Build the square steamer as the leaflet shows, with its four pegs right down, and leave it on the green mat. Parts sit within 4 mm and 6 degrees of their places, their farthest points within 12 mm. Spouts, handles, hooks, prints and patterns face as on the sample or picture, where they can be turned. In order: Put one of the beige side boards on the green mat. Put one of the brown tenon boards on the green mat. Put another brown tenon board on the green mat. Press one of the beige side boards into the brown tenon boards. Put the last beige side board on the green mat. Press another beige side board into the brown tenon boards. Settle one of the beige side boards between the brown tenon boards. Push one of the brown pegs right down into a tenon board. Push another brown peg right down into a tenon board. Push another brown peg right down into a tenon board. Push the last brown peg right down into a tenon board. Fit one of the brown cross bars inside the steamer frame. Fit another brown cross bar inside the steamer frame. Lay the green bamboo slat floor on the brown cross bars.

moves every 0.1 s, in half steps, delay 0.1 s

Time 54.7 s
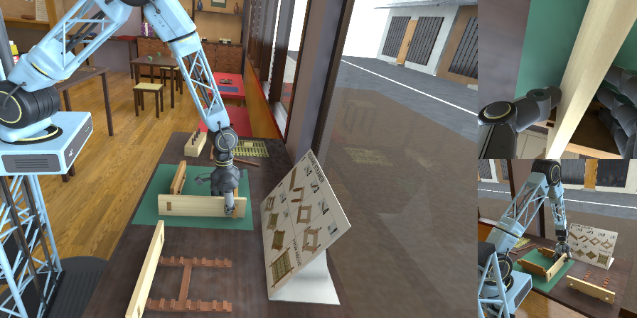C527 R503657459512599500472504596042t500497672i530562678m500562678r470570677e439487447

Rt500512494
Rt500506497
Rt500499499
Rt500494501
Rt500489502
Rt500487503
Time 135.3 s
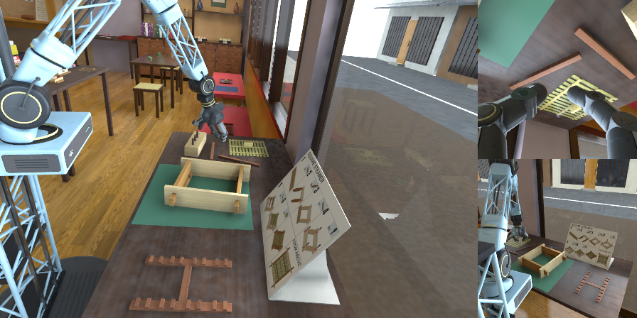C527 R485631567529591530433497574024t500475676i530624657m500522678r470625657e416475498

R446504586482458505500
R446504586478458513500e520528527
R446502586473458520500e533540534
R444502589471458522500e540554543
R446504590471458522500
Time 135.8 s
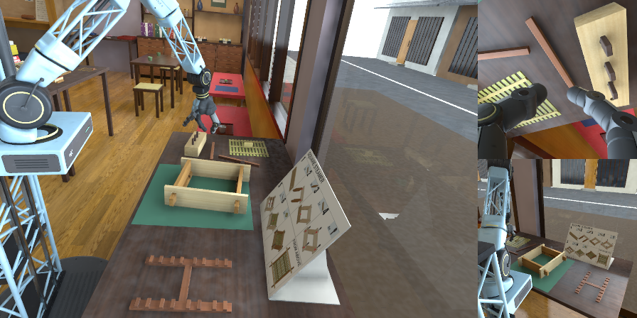C527 R469631591510598519409501542024t500475676i530624657m500522678r470625657e421484508

R446506588473458520500
R450508578480462515500
R459512564489468510500
R475522538497482505500
R490528514498494500500
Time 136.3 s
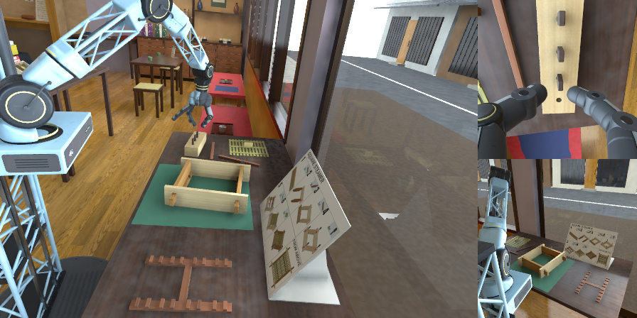C527 R457633609494600501401493511024t500475676i530624657m500522678r470625657e426498521

R496520503500498500500
hold
hold
hold
R502510502
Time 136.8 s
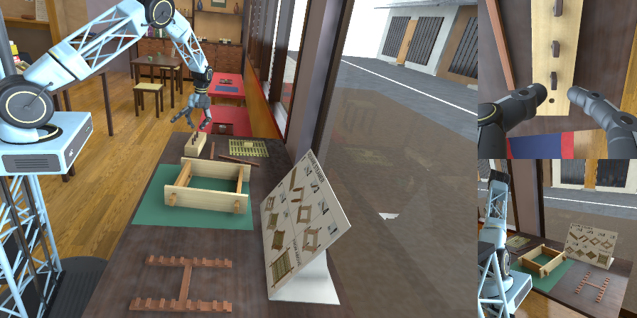C527 R455637611493600500401493508024t500475676i530624657m500522678r470625657e427501523

R504524501502502500500
R502534502
R502534502
R500528502
R500522500
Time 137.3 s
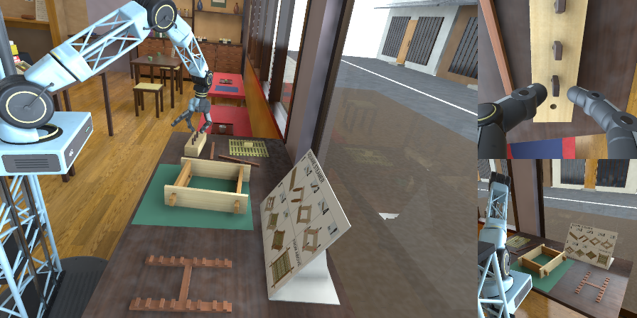C527 R456643612493600501401493508024t500475676i530624657m500522678r470625657e428504525

R500512498
hold
hold
Rt500501500m500499500
Rt500505500m500495500
hold
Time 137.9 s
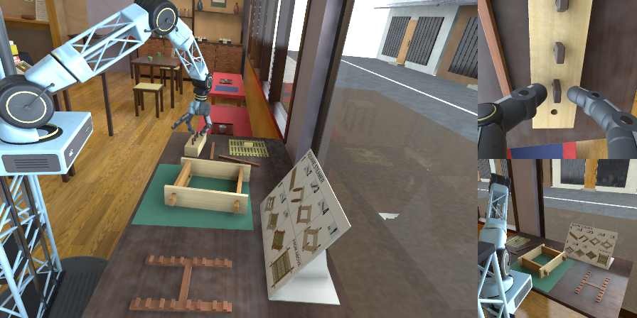C527 R456646612493600501401493508023t500475676i530624657m500522678r470625657e429506526

Rm500495500
Rt500505500m500495500
Rm500495500
Rt500505500m500495500
Rt500505500m500495500
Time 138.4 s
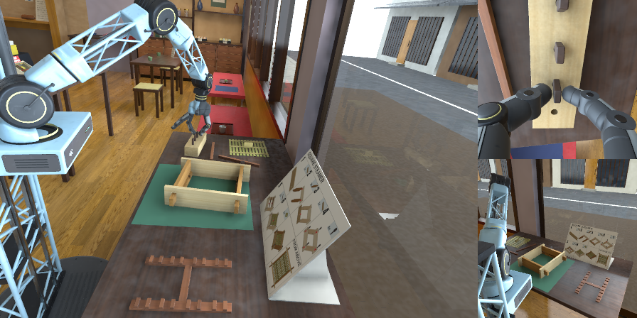C527 R456646612493600501401493508009t500482676i530624657m500514678r470625657e429506526

Rm500495500
Rt500504498m500493497r500499501
Rt500512494i500494505m500480490r500494505
Rt500520490i500493506m500469482r500493506
R500498498t500522489i500492506m500467481r500493506
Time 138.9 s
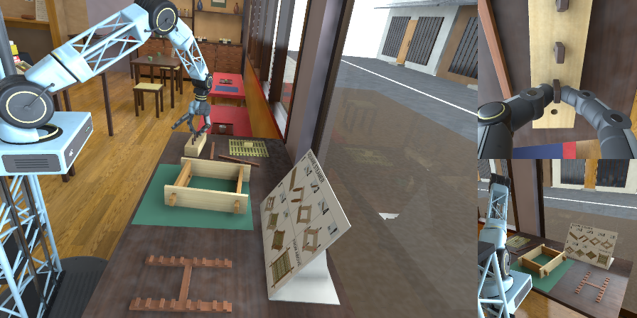C527 R456646612493600501401493508003t500485675i530622659m500511678r470622659e429506526

R500480498i500492506m500467481r500492506
R500458500i500492506r500492506
R500432500i500492505r500492506
R501414496500502500500i500492505r500492505
R506404483500506500500i500492505r500492505
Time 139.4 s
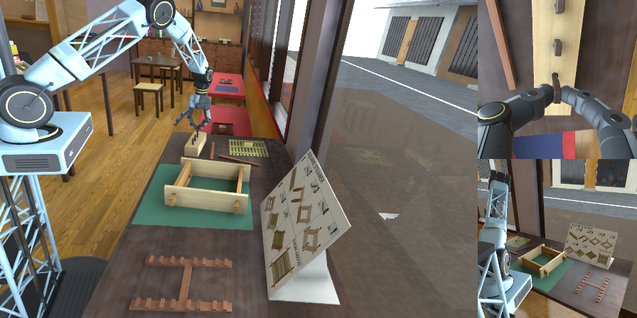C527 R456633612493600502401493509002t500486675i530608669m500511677r470609669e426499521

R513408462502512498500i500492505r500493504
R525438432509520493500i500492505r500493504
R532470409518526485500i500492504e463418422
R534490394525530480500e454418418
R531496393531530477500r500497501e449424422
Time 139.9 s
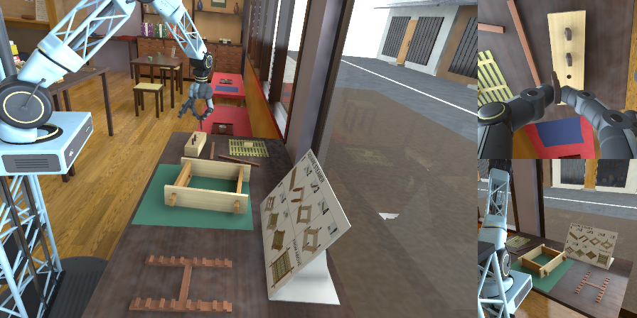C527 R462619596503599512403500525002t500486675i530598675m500511677r470600674e420483508

R533500392531530475500i500497501e448436435
R535502394527532478500r500497501e451450450
R536502396520530485500r500496501
R536500398513530492500
R538500398508530499500
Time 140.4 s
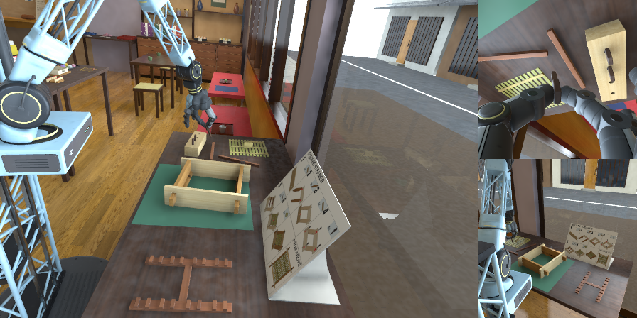C527 R472619568526591531415507553002t500486675i530594676m500511677r470595676e407467491

R538502400505530503500
R538500400503530506500
R536500398503530506500
R536500398503530504500
R538502398503530504500
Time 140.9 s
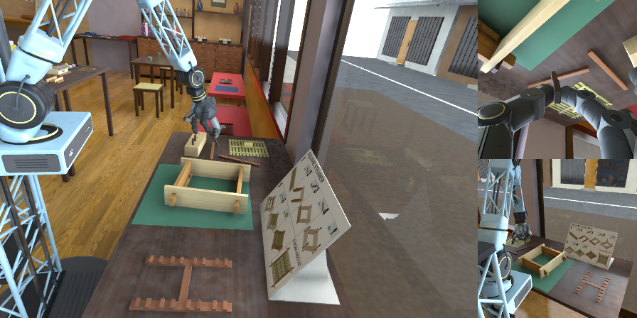C527 R482620540532591527433501575002t500486675i530594676m500511677r470594676e407464479

R538502400503530504500
R538500398505530503500
R538500398505530503500
R538500398503530506500
R538500400500532514500e513504464
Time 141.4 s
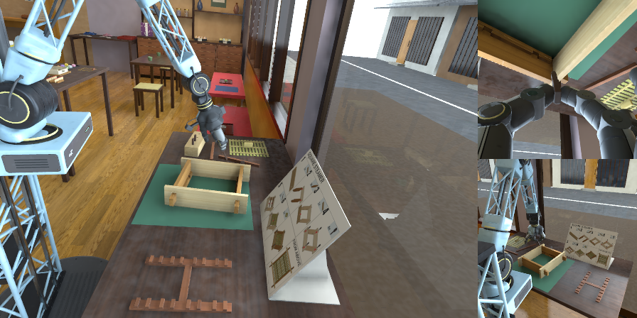C527 R493620513535591521457496590002t500486675i530594676m500511677r470594676e409463466

R540500399497532523500e520510467
R542500399494530531500e530518469
R542500399495530535500e540526472
R542500399495532535500
R543502401495532533500
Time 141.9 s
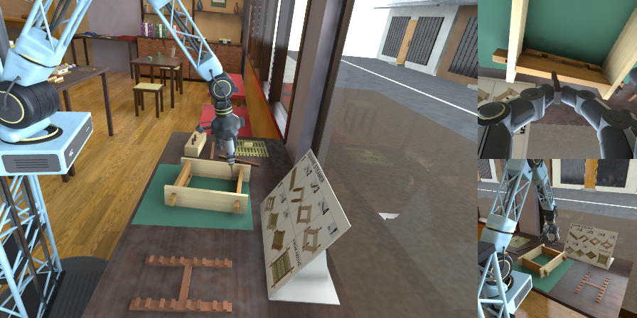C527 R504620482513599510490491599002t500486675i530594676m500511677r470594676e418468455

R537504408497528525500
R531508421498524516500
R519520449499516506500
R509528480
R501522496498502500500
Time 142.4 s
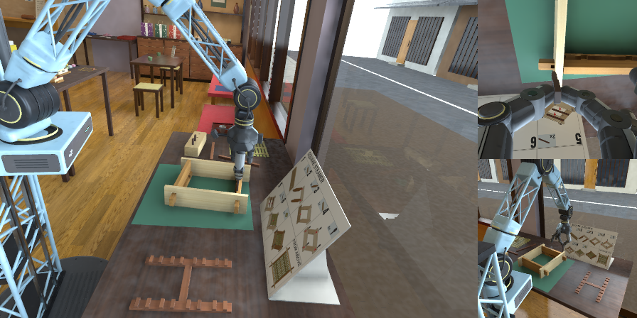C527 R511623465501600508509492599002t500486675i530594676m500511677r470594676e426474450

hold
hold
hold
hold
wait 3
R502506500504498499500
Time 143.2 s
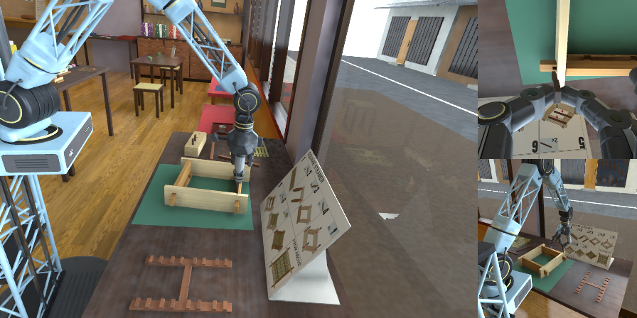C527 R511625465501600507509493599002t500486675i530594676m500511677r470594676e427476450

R506512499508496499500
R506524497
R502532500
R501532504
R500526502
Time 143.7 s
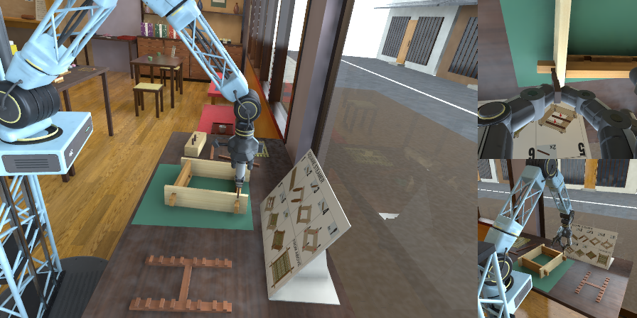C527 R512630465501599510508489599002t500486675i530594676m500511677r470594676e430479447

R498520500
R498516502
R500510502
hold
hold
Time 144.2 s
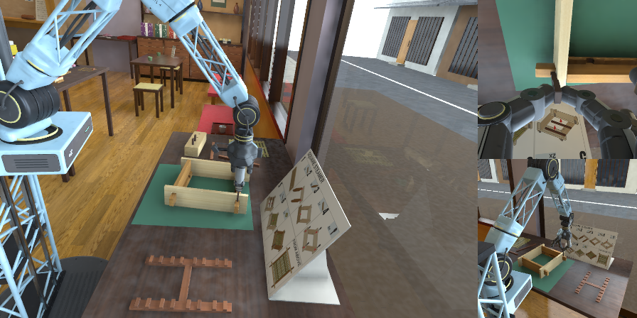C527 R512634466502599510507489599002t500486675i530594676m500511677r470594676e433481447

hold
R498514502498498500500
R499524504496498501500
R499528504496500501500
R498530502
R498534502498500502500
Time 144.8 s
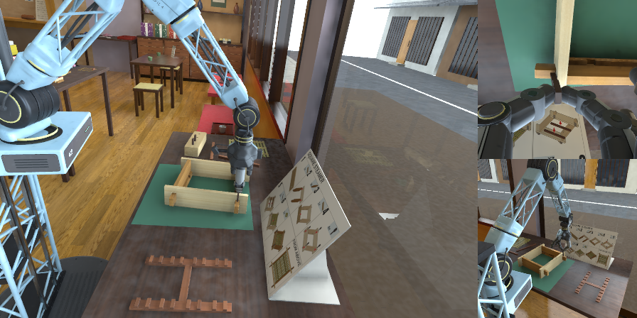C527 R512636466502600508507491599002t500486674i530594676m500511677r470594676e434482449

R500534502
R498526502
hold
R498516502
hold
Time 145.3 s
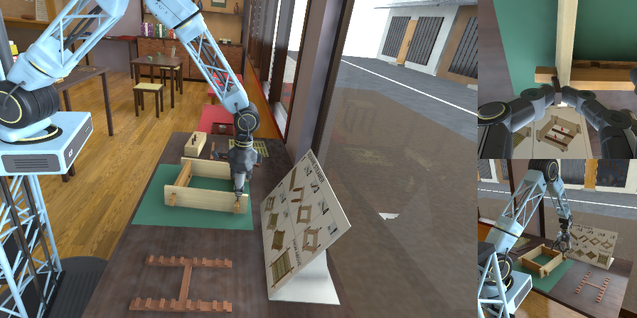C527 R512640466501600508507492599002t500486674i530594676m500511677r470594676e436484449

R498514502t500515493m500474487
R498508502t500505498m500491496
R498504502t500499500m500500501
R498502502m500501500
R498498502
Rt500499500m500500499
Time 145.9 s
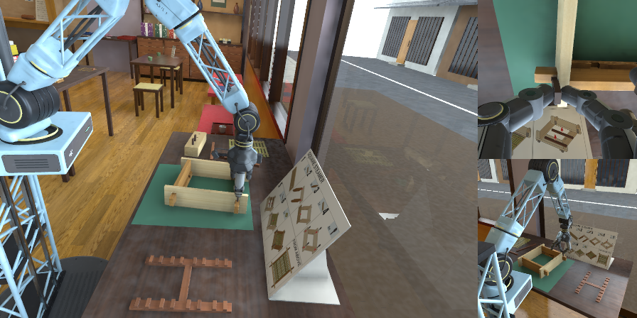C527 R512640466501600508507492599006t500484675i530594676m500513678r470594676e436484449

R498496502t500497500i500502499m500503500r500502499
R500482500t500492500i500511494m500508500r500511495
R500468502t500491500i500517491m500509500r500520489
R501462510i500517490m500506500
R501466520t500498501i500515490r500515490
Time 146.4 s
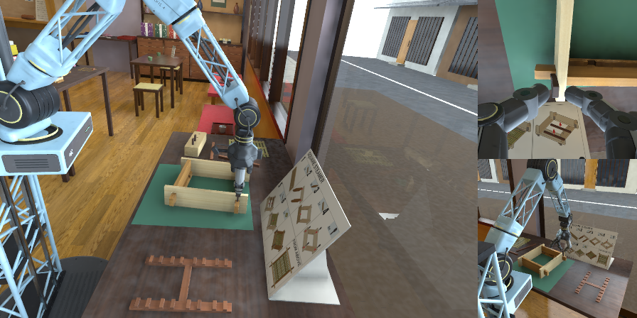C527 R512635467501600508507492599021t500477675i530606670m500520678r470608669e434482449

R503488524i500513490r500512492
R503508522i500510493r500510493
R502520514i500507495r500506495
R501522504i500504497r500503497
R498528502r500502498
